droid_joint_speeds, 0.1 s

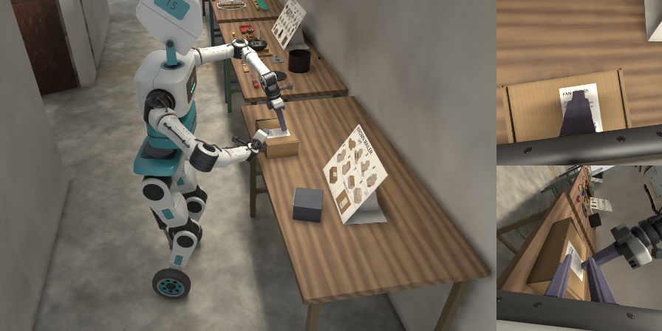R joints 77 48 -109 105 14 18 -10, 457 18 952, 19 95 -26, 48 14 87, 30. L joints 91 35 -98 98 -105 71 -98, 548 132 919, 30 -7 -95, 26 -95 15, 0. Torso joints 381. Base. Camera 523 -1691 2039, -7 80 -60, 100 8 -1

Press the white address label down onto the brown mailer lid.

[0.50, 0.55, -0.30, 0.35, -0.16, 0.20, 0.30, 0.69, -0.01, 0.06, -0.03, 0.55, -0.18, 0.11, 0.50, 1.00, 0.001, 0.000, 0.000, 0.00]
